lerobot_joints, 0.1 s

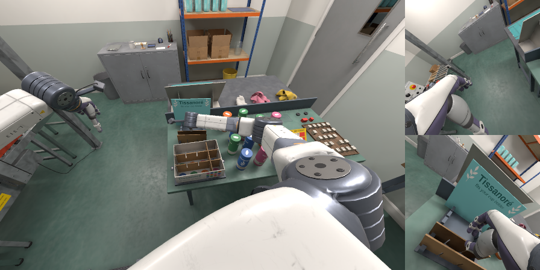R joints 49 40 -67 84 17 -70 81, 651 -298 118, 10 -6 -99, 86 -50 12, 16, tips 15 31 124, 24 62 126, 7 63 125, -10 41 65, -22 39 60. L joints 87 28 -83 81 -124 74 -124, 692 107 350, 0 0 -100, -100 0 0, 96, tips 15 12 123, 21 -106 124, 4 -106 125, -13 -107 122, -28 -104 102. Torso joints 827. Base. Camera 115 -41 735, 55 -35 -76, -53 -85 0
{"right_j1.pos": 49.3, "right_j2.pos": 40.5, "right_j3.pos": -67.1, "right_j4.pos": 83.6, "right_j5.pos": 17.2, "right_j6.pos": -69.9, "right_j7.pos": 80.9, "right_grip.pos": 17, "right_thumb_x.pos": 15.3, "right_thumb_y.pos": 31.3, "right_thumb_z.pos": 124.2, "right_index_x.pos": 23.8, "right_index_y.pos": 61.9, "right_index_z.pos": 125.6, "right_middle_x.pos": 6.6, "right_middle_y.pos": 62.5, "right_middle_z.pos": 125.3, "right_ring_x.pos": -9.6, "right_ring_y.pos": 40.7, "right_ring_z.pos": 65.5, "right_little_x.pos": -21.5, "right_little_y.pos": 38.7, "right_little_z.pos": 59.6, "left_j1.pos": 87.1, "left_j2.pos": 27.6, "left_j3.pos": -82.5, "left_j4.pos": 81.1, "left_j5.pos": -123.6, "left_j6.pos": 73.7, "left_j7.pos": -124.0, "left_grip.pos": 100, "left_thumb_x.pos": 15.1, "left_thumb_y.pos": 12.0, "left_thumb_z.pos": 123.1, "left_index_x.pos": 21.1, "left_index_y.pos": -105.6, "left_index_z.pos": 124.2, "left_middle_x.pos": 4.0, "left_middle_y.pos": -106.2, "left_middle_z.pos": 125.3, "left_ring_x.pos": -12.6, "left_ring_y.pos": -106.9, "left_ring_z.pos": 121.5, "left_little_x.pos": -28.2, "left_little_y.pos": -104.4, "left_little_z.pos": 102.2, "t1.pos": 827.4, "forward.pos": 0.0, "left.pos": 0.0, "turn_left.pos": 0.0}

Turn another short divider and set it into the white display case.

{"right_j1.pos": 48.8, "right_j2.pos": 40.3, "right_j3.pos": -67.2, "right_j4.pos": 83.4, "right_j5.pos": 16.4, "right_j6.pos": -69.2, "right_j7.pos": 81.4, "right_grip.pos": 16, "right_thumb_x.pos": 14.8, "right_thumb_y.pos": 30.7, "right_thumb_z.pos": 124.3, "right_index_x.pos": 24.1, "right_index_y.pos": 62.6, "right_index_z.pos": 125.4, "right_middle_x.pos": 6.6, "right_middle_y.pos": 62.4, "right_middle_z.pos": 125.2, "right_ring_x.pos": -9.7, "right_ring_y.pos": 40.8, "right_ring_z.pos": 65.3, "right_little_x.pos": -21.1, "right_little_y.pos": 38.9, "right_little_z.pos": 59.8, "left_j1.pos": 87.1, "left_j2.pos": 27.6, "left_j3.pos": -82.5, "left_j4.pos": 81.1, "left_j5.pos": -123.6, "left_j6.pos": 73.7, "left_j7.pos": -124.0, "left_grip.pos": 100, "left_thumb_x.pos": 15.0, "left_thumb_y.pos": 12.0, "left_thumb_z.pos": 123.1, "left_index_x.pos": 21.1, "left_index_y.pos": -105.6, "left_index_z.pos": 124.2, "left_middle_x.pos": 4.0, "left_middle_y.pos": -106.2, "left_middle_z.pos": 125.3, "left_ring_x.pos": -12.6, "left_ring_y.pos": -106.9, "left_ring_z.pos": 121.5, "left_little_x.pos": -28.2, "left_little_y.pos": -104.4, "left_little_z.pos": 102.2, "t1.pos": 827.4, "forward.pos": 0.1, "left.pos": 0.2, "turn_left.pos": 0.0}
